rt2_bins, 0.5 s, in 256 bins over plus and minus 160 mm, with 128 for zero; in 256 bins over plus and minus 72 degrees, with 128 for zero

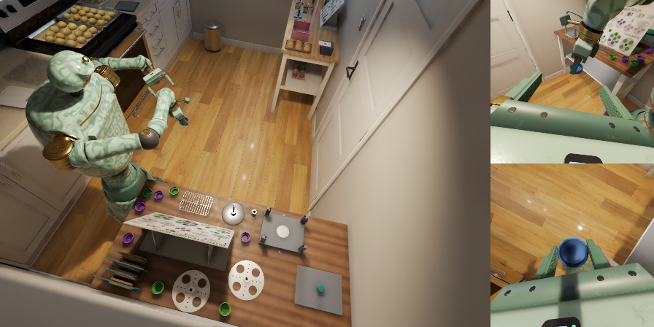R 434 199 161, 31 16 -94, 46 -89 0, 53. L 312 336 259, 66 -66 -34, -75 -61 -27, 110. Base. Camera 720 -766 1164, 6 56 -83, 100 0 7

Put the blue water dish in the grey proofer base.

0 128 128 128 128 128 128 154 128 128 128 128 128 128 0 158 159 118
